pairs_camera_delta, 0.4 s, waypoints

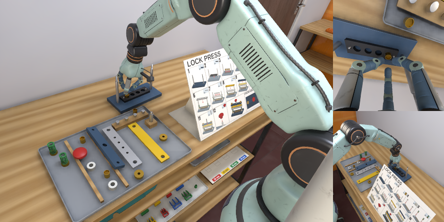R -163 -93 937, -29 66 69, -86 13 -49, 22, tips 0 -20 147, 16 9 147, -17 9 147. Base. Camera 612, 9 -76 -64

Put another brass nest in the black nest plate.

position x=+6 y=-49 z=-72 rotation rx=-0.8 ry=+2.0 rz=+1.0 grip=+7 thumb thumb_x=+0 thumb_y=-2 thumb_z=+0 index index_x=+3 index_y=+2 index_z=+0 middle middle_x=-3 middle_y=+3 middle_z=+0 | base forward=+0 left=+0 turn_left=+0.0
